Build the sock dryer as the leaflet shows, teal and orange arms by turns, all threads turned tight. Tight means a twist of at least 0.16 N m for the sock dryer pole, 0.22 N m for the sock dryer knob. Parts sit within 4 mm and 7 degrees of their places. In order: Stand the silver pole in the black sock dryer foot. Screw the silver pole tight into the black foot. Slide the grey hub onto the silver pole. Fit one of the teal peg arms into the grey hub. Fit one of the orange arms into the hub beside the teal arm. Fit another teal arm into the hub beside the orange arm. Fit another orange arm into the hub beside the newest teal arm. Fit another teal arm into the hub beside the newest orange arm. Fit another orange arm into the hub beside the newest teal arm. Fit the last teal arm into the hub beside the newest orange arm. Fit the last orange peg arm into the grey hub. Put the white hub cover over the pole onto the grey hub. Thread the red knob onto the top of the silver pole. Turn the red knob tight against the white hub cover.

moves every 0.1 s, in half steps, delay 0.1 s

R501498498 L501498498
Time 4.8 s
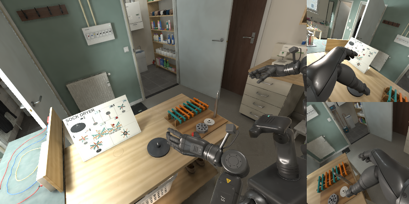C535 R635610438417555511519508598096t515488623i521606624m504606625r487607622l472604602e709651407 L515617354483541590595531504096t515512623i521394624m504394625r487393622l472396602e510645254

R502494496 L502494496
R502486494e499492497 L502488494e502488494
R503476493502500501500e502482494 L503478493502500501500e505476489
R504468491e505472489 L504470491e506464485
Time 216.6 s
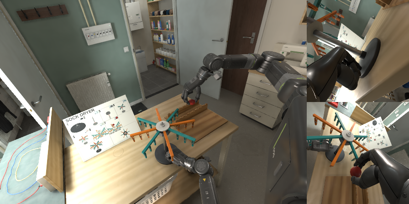C535 R535616406501600500401500488026t515525624i524567625m506567625r490542556l478542551e635582422 L497687368435574518537551423000t521456580i517449625m506457575r490460566l478462560e530666261

R433500463500460500500e426492510
R433500463499460502500
R432498465499460502500
R433500463500460500500
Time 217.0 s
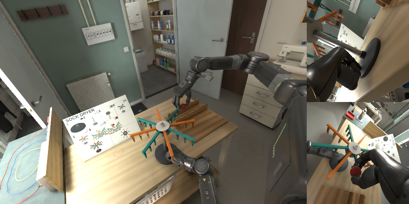C535 R522616399500600499408500461026t515525624i524567625m506567625r490542556l478542551e620581424 L497687368435574518537551423000t521456580i517449625m506457575r490460566l478462560e530666261

R433498463502460501500
R435500464501462503500
R433500463499462502500 Li501504498
R435498464500460500500 Li501504498
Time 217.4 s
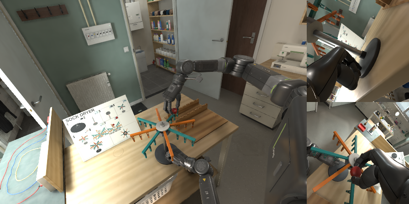C535 R509616391500600500422500437026t515525624i524567625m506567625r490542556l478542551e602582423 L497687368435574518537551423000t521456580i517449625m506457575r490460566l478462560e530666261

R436500462500460500500e411498473 Li501504498
R440500466502464501500 Li501504498
R453506473502472501500
R467518482500480500500
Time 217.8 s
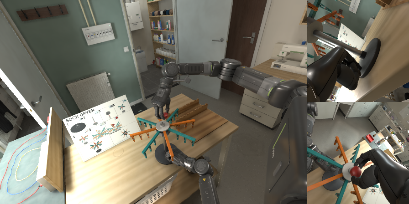C535 R497616384500600500441500419026t515525624i524567625m506567625r490542556l478542551e585582418 L497687368435574518537551423000t521456580i517449625m506457575r490460566l478462560e531666261

R482522490
hold
hold
hold
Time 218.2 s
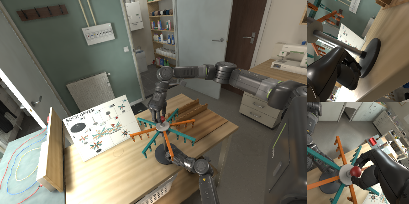C535 R494620382500600500446500416026t515525624i524567625m506567625r490542556l478542551e578584415 L497687368436574518537551423000t521456580i517450625m506457575r490460566l478462560e531666261

hold
R498500499500498500500
R499502497
R500508496
R500512496
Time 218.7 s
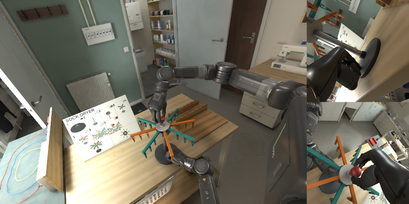C535 R494620383500600500447500415026t515525624i524567625m506567625r490542556l478542551e578584415 L497687368436574518537551423000t521456580i517450625m506457575r490460566l478462560e530666261

R499512497 Li501503498
R498512499
R498512499
R500512500
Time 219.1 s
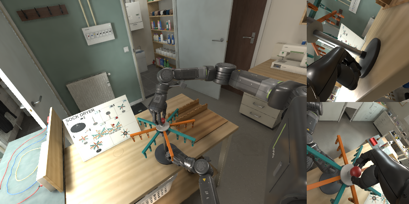C535 R494623382500600500447500415026t515525624i524567625m506567625r490542556l478542551e578586415 L497687368436574518537551423000t521456580i517449625m506457575r490460566l478462560e530666261

R500510500
R500508500500522500500
R498504499500558500500e544476519
R500502500500586500500
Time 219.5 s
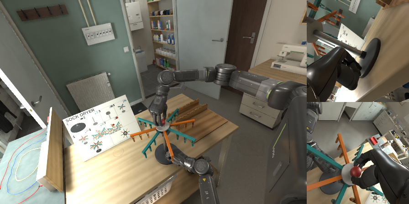C535 R494625382500600500443500418026t515525624i524567625m506567625r490542556l478542551e580587416 L497687368436574519537551423000t521456580i517449625m506457575r490460566l478462560e530666261

R500502500500594500500
R498502499500594500500e534450508
R498502499500590500500
R498502499500588500500e495480496
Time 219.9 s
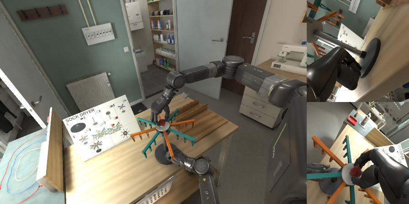C535 R494625382500600500406500465026t514525624i524567625m506567625r490542556l478542551e588578419 L497687368435574518537551423000t521456580i517449625m506457575r490460566l478462560e530666261

R498502499500590500500
R498502499500600500500t503509498r500501499
R498502499500608500500
R498502499501614498500
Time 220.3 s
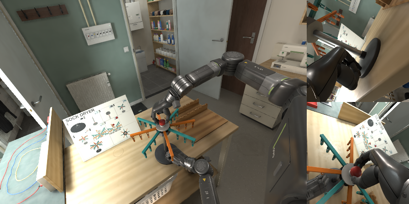C535 R494625382499600500404500527026t514525624i524567625m506567625r490542556l478542551e585574417 L497687368435574518537551423000t521456580i517449625m506457575r490460566l478462560e530666261

R498502499501618498500e410478445
R499500497501592498500t503511497
R499500497501548498500t503512497i499494498m500494498
hold
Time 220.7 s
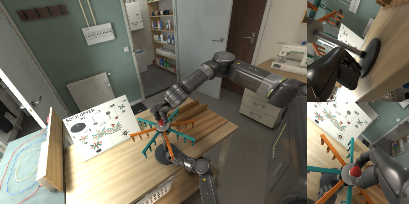C535 R494625382499600500448499585026t514525624i524567625m506567625r490543556l478542551e570570409 L497687368436574519537551423000t521456580i517449625m506457575r490460566l478462560e531666261

Rt503513497i499493498m500493498
Rt503516496i499492498m500492497
Rt503518496i499491498 Li500503499
Rt503517496i499492498
Rt501508498i499496499m500496499
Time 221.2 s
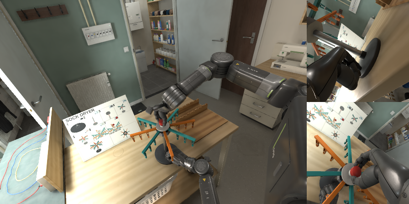C535 R494625382500600500453500588026t515526624i524566625m507567625r490543556l478542551e569570407 L497687368436574518537551423000t521456580i517449625m506457575r490460566l478462560e531666261

R498498499t500499500i499500500m500499500
R499496497507500503500t500498500i500501500m500501500
R500494496519500510500t500498500i500502500m500502500
R500490494531500515500t500498500i500502500m500502500
R502488496534502517500t500497500i500503500m500503500
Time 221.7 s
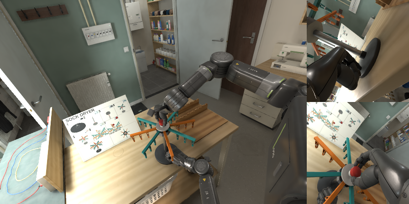C535 R494624382495600509453490588030t514523624i524569625m507569625r490543556l478542551e568570407 L497687368436574518537551423000t521456580i517449625m506457575r490460566l478462560e531666261

R486492503525502513500t500492500i500509500m500509500r500499502l500500502
R463498510512500507500t501492500i500509500m500509500r500498506l501498505 Li501504498
R454500522t501494500r500499504l500499503
R463500532t501498500i500503500r500499503l501498505e495500496
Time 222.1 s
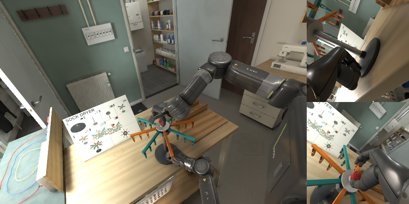C535 R489623383488597523455474585048t515514624i524577625m507578625r490541560l479541554e565568404 L497687368436574519537551423000t521456580i517448626m506457575r490460566l478462560e531666261

R481500540r500498504l500499504
R497498544t499503500 Li501504498
R514500539t498504500
R530502532t494504500r500500502 Li501504498
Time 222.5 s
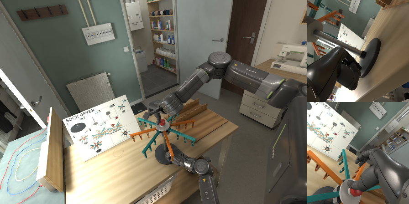C535 R485622390487597523455474585052t522511624i524579625m507579625r490539564l478539559e565569404 L497687368436574519537551423000t521456580i517449625m506457575r490460566l478462560e531666261

R542502520t490503500l501500501 Li501504498
R548504501t487498500r500501501
R540504478t487492500r500501501
R526504463t491487500e499492497
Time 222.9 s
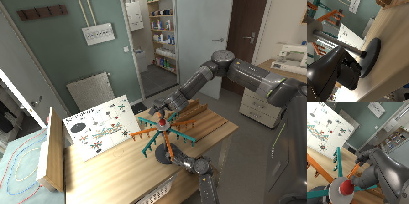C535 R492622394487597523456474586038t515526623i524579625m507579625r490540566l479539560e571569408 L497687369436574519537551423000t521456580i517450625m506457575r490460566l478462560e530666261

R505502457t496485501
R486502455t501488501
R472500469t504493500
R461500484t507497500
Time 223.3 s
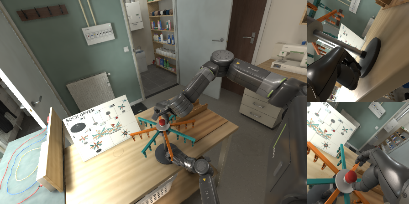C535 R493623386488597523455474585054t507510624i524579625m507579625r490540566l479539560e568568407 L497687368436574519537551423000t521456580i517449625m506457575r490460566l478462560e531666261

R462500503t506501500
R466500518t506504501
R480498531t504506501
R496500540t502508500
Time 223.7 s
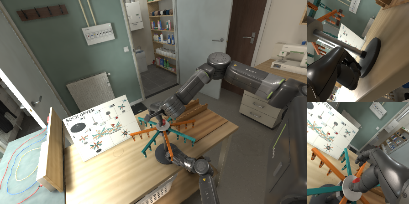C535 R486623387488597522455474585057t515507624i524579625m507579625r490540566l479539560e564569403 L497687368436574519537551423000t521456580i517449625m506457575r490460566l478462560e531666261

R514500539t500508500
R528500531t497509500e532492522
R540500519t492507500
R546502500t490501500
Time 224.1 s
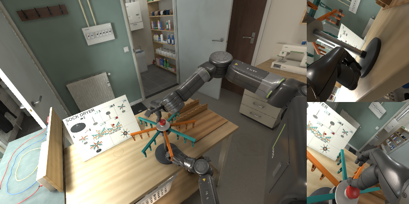C535 R488623393487597523455474586044t525519624i524579625m507579625r490540566l479539560e568569406 L497687369436574519537552423000t521456580i517449625m506457575r490460566l478462560e531666261

R541504480t487495500
R526504463t489488500
R507504453t493484501
R487504453t499482501
